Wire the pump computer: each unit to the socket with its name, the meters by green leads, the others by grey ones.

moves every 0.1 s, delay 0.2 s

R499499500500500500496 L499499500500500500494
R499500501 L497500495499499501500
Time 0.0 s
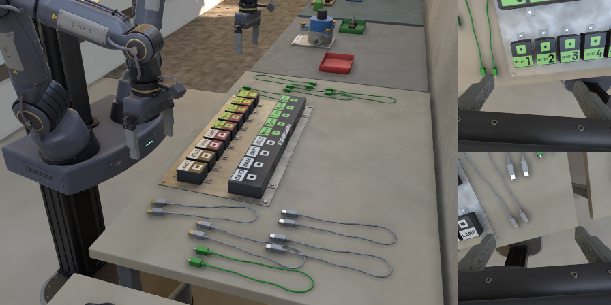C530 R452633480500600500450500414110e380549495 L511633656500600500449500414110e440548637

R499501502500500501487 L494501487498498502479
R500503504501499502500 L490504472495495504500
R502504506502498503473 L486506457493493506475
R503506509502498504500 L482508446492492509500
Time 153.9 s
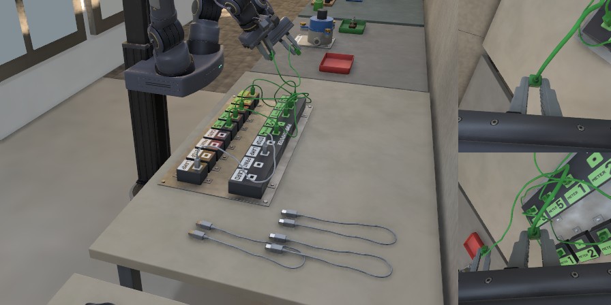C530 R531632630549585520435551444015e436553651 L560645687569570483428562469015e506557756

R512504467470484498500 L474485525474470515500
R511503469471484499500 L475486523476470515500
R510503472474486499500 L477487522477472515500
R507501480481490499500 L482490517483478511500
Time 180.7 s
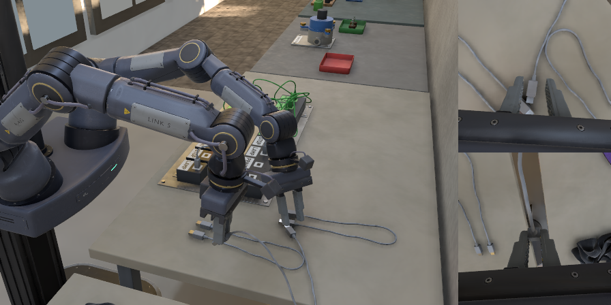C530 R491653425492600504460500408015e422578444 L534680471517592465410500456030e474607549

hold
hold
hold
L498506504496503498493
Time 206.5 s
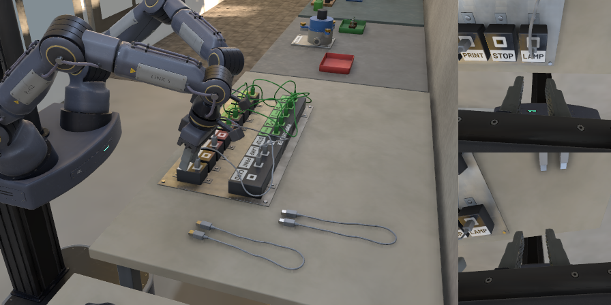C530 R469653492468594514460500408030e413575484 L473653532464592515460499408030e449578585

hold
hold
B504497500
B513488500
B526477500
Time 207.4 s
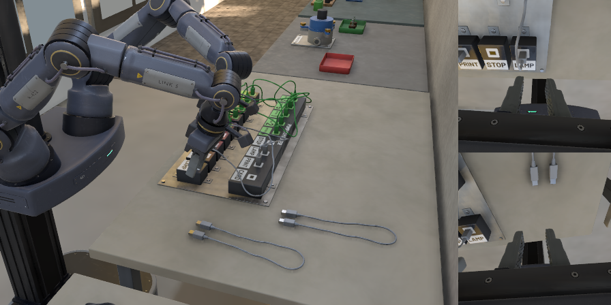C530 R476653482468594514460500408030e419575473 L479653522465592515460499408030e456578574

B513489500
hold
hold
hold
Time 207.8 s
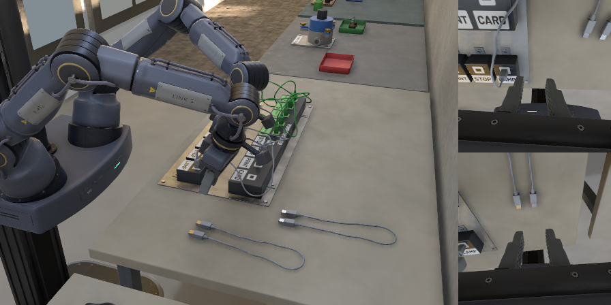C530 R483653468468594515460501408030e426575460 L486653508464592515460500408030e463577561

hold
hold
hold
hold
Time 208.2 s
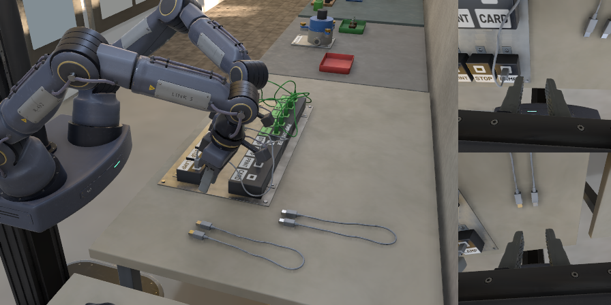C530 R483653469468594514460500408030e426575461 L486653509465592515460499408030e463578562

R498506501501500501500
R497516501501500503500
R495530501502500506500
R494541501504500508500
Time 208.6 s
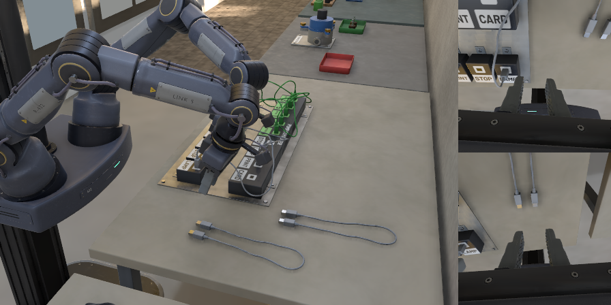C530 R482654469467593515460500408030e426575460 L486653509465592515460499408030e463578562

R493547502504500509500
R494546502504500509500
R495535502503500507500
R496522500502500504500
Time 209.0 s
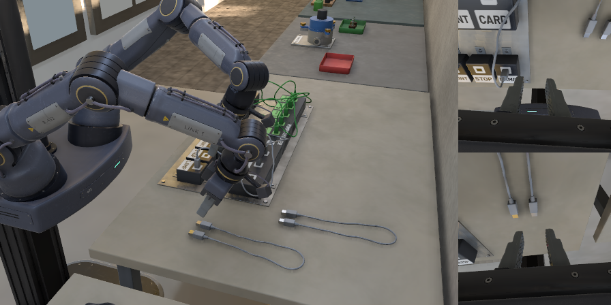C530 R480672469456588519460500408030e433585459 L486653509465592515460499408030e463578562

R497510501501500502500
hold
hold
hold
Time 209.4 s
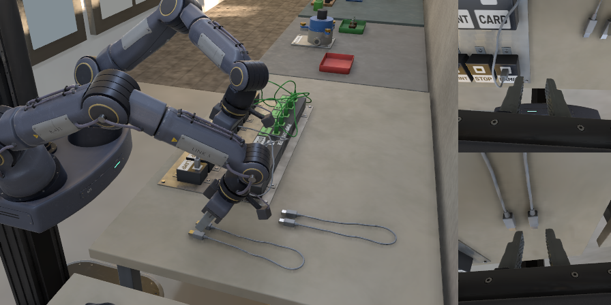C530 R479680470451584522460500408030e438594459 L486653509465592515460499408030e463578562

hold
hold
R499498500
hold
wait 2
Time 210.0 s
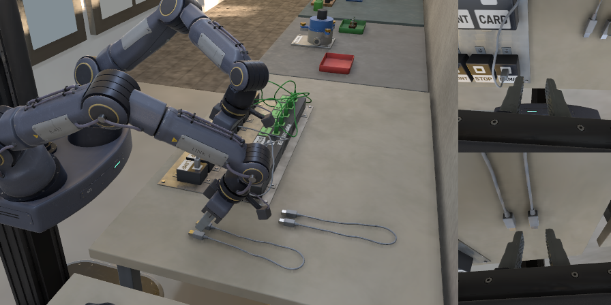C530 R479680470451584522460500408030e438594459 L486653509465592515460499408030e463578562

R496506503502500504500
R492513504503500508500
R491519504504500509500
R493518503503500507500
R496515503502500504500
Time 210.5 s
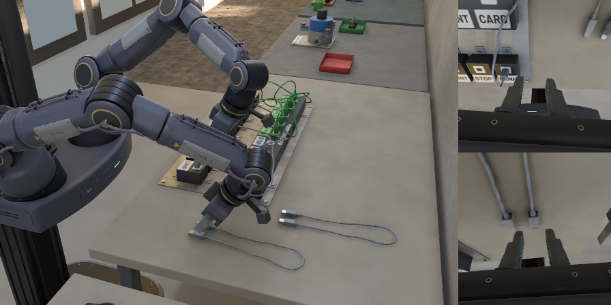C530 R478682470448582523460500408030e440598459 L486653509465592515460499408030e463578562

R498510502
R499505501
R499502500500500500470
hold
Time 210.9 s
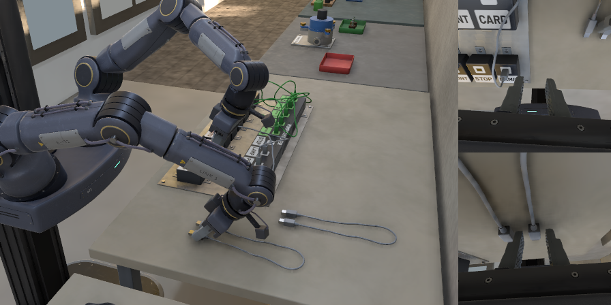C530 R476689471441576526460500408030e442606459 L486653509465592515460499408030e463578562

hold
hold
hold
hold
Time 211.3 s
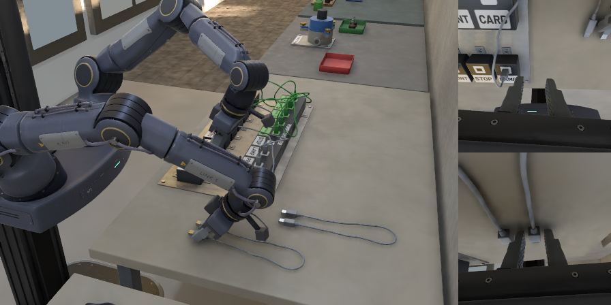C530 R476690471441576526460500408019e443606459 L486653509465592515460499408030e463578562

R499498500
R500491498499500498500
R503482495498500496500
R509469488496500491500 L499501499
R514460481494500487500 L499504495
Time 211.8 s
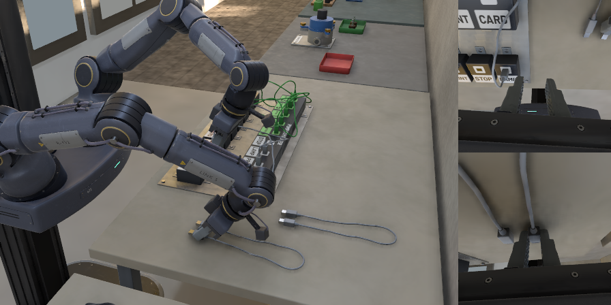C530 R477689471441577526460500408015e442605459 L486653509464592515460499408030e463578562

R520457473493500483500 L497514485
R524462468492500482500 L496524474
R530467459491500481500 L496535462
R533473455491500481500 L495540456
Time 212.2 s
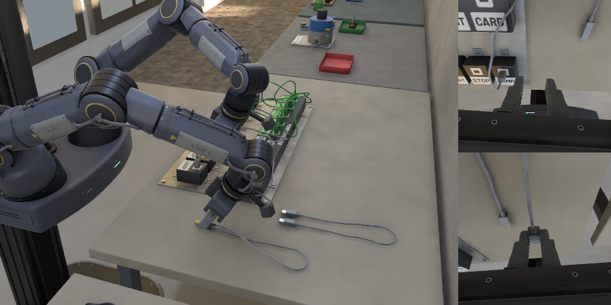C530 R482674464455587520460500408015e436592457 L486655506464592515460499408030e463579559

R534477453491500481500 L494542455
R535477452491500481500 L494540457
R534477453492500482500 L496531467
R531480458492500483500 L497519480499500499500
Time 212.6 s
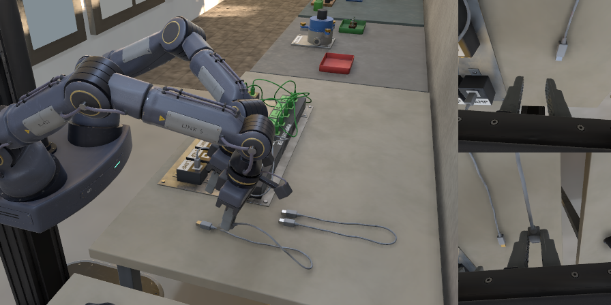C530 R494664448477597510460500408015e432586455 L484669491464592515460500408030e465593544

R523484470494500487500 L499508491
R515488480496500491500 L499502498
R507494491498500495500
hold
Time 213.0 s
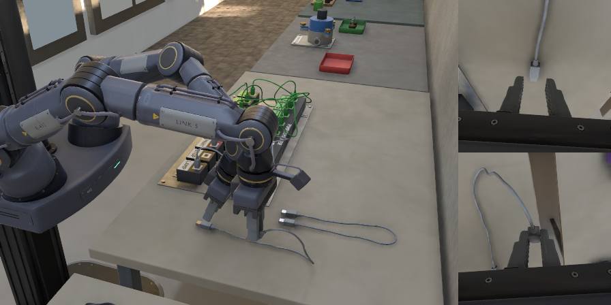C530 R509654428503600499460500408015e432588451 L483681479465592515460500408030e464603534

hold
hold
hold
hold
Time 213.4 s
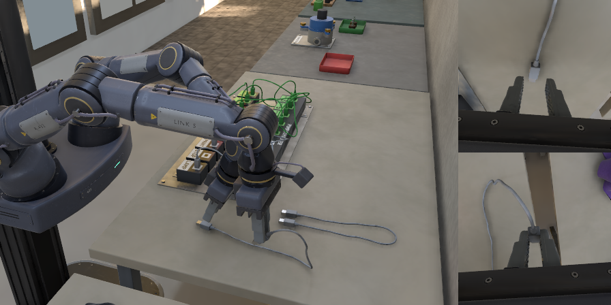C530 R511653426508600497460500408015e431588451 L483681479465592515460499408030e464603534

R499500502
R499500503
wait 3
L495505503502503504500
L492512504504506508500
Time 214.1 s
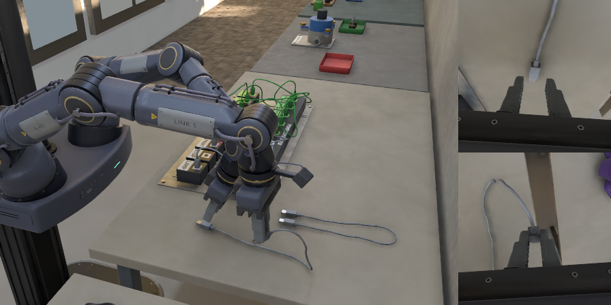C530 R511653426508600497460500408015e431588451 L483681479465592515460499408030e464603534

L491518504505506509500
L493518503504505507500
L495515503
L498510502
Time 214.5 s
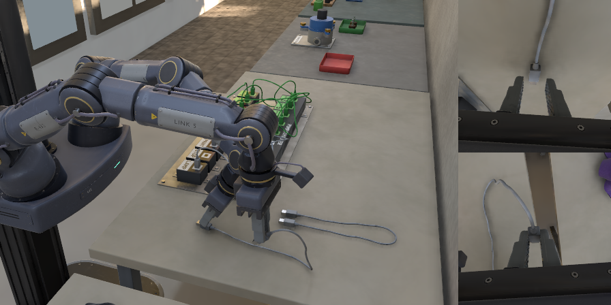C530 R511653426508600497460500408015e431588451 L481686480457588522454500411030e464611530

L500505502500500500500
L500502501500500500470
L499500501
hold
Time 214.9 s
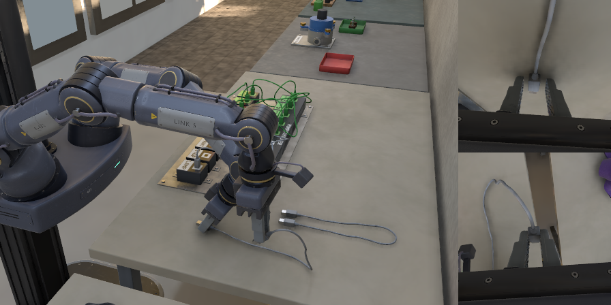C530 R511653426508600497460500408015e431588451 L480690480456586524452500412030e463617528

hold
hold
hold
L498498502
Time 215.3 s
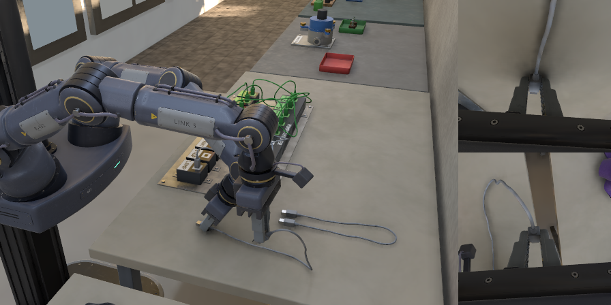C530 R511653426508600497460500408015e431588451 L480690480456586524452500412015e463617528

L496494504
L492489507
L485483512
L476482518
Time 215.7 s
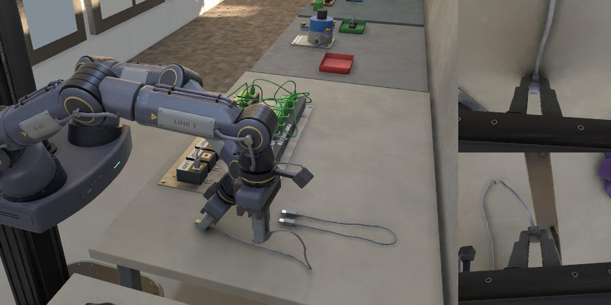C530 R511653426508600497460500408015e431588451 L479689481456586524452500412015e463616528

L465487525e506461529
L457495531
R499499501 L455500533
L458503531
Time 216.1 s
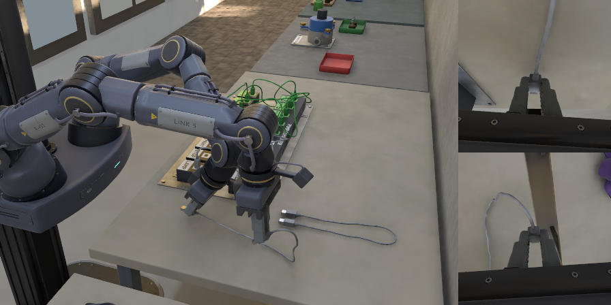C530 R511653426508600497460500408015e431588451 L468683488456587524452500412015e465600538

L468509523
L479514515
L488514509
L493510506500500500512
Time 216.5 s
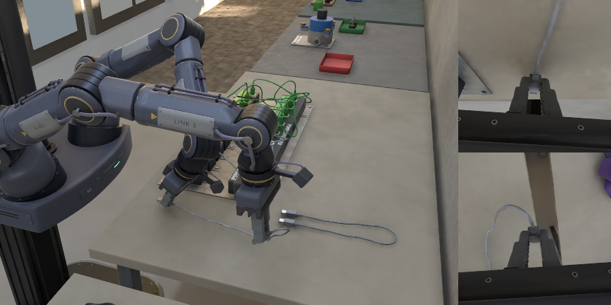C530 R511653426508600497460500408015e431588451 L453686499456587524452500412015e465589547

L496505504
hold
L499500501
hold
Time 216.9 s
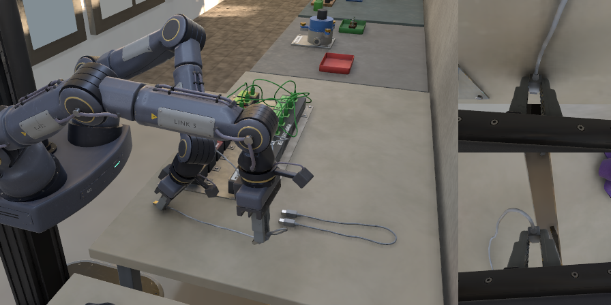C530 R511653426508600497460500408015e431588451 L450690501456586524452500412019e465590547

hold
L500499500501500501500
L500498500503500506500
L501498499506500511500
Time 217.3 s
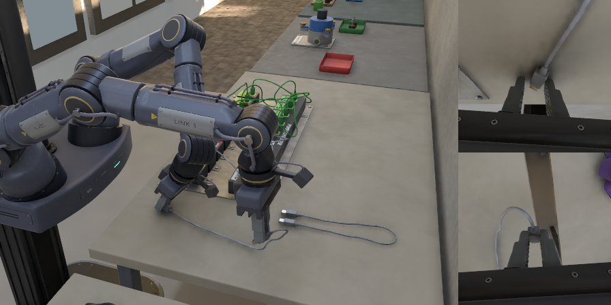C530 R511653426508600497460500408015e431588451 L450690501456586524452500412027e465590547

L501498500510500518500
L500498501512500522500
L498498502511500521500
L498498502509501516500
